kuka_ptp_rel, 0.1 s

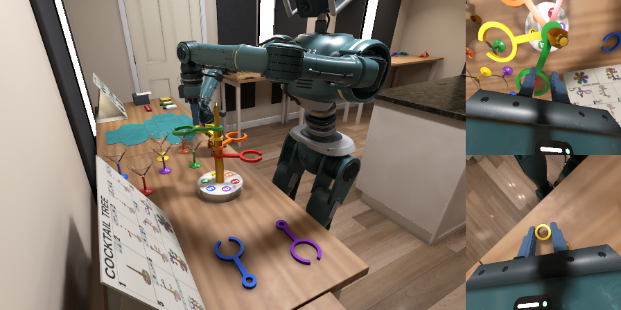R joints 73 65 -106 106 -77 72 -115, 295 -273 51, -43 26 -87, 51 86 0, 27. L joints 100 6 -92 72 -80 92 -137, 495 -25 282, 0 1 -100, 39 92 0, 28. Torso joints 469. Base. Camera 741 766 566, -38 -80 -46, -90 44 -2

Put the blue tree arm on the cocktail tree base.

R: PTP_REL {A1 1.93, A2 -0.27, A3 1.63, A4 1.43, A5 1.55, A6 2.18, A7 3.01}
R: GRIP(0.4)
L: PTP_REL {A1 0.11, A2 1.78, A3 -0.35, A4 1.27, A5 0.16, A6 -0.21, A7 6.96}
